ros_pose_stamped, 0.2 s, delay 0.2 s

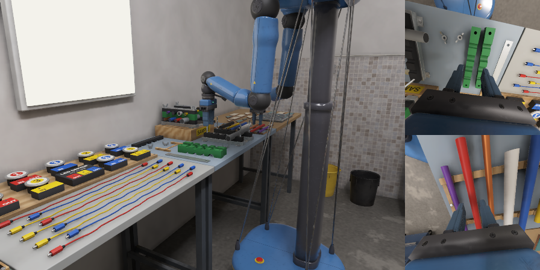R 348 -456 61, 0 1 -100, 100 0 0, 35. L 389 134 160, 0 0 -100, 0 100 0, 42. Base. Camera -359 1423 456, 51 -83 -23, -86 -52 -1
right_pose: {position: {x: 0.3482, y: -0.4557, z: 0.0610}, orientation: {x: -0.708, y: -0.707, z: -0.003, w: 0.002}}
right_gripper: {position: 0.0347}
left_pose: {position: {x: 0.3895, y: 0.1339, z: 0.1602}, orientation: {x: -0.001, y: -1.000, z: -0.001, w: 0.000}}
left_gripper: {position: 0.0417}
base: {forward: 0.0000, left: 0.0000, turn_left: 0.000}

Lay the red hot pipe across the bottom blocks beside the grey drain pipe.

right_pose: {position: {x: 0.3528, y: -0.4678, z: 0.0547}, orientation: {x: -0.705, y: -0.710, z: -0.003, w: 0.002}}
left_pose: {position: {x: 0.3893, y: 0.1339, z: 0.1602}, orientation: {x: -0.001, y: -1.000, z: -0.001, w: 0.000}}
base: {forward: 0.0001, left: -0.0001, turn_left: 0.000}
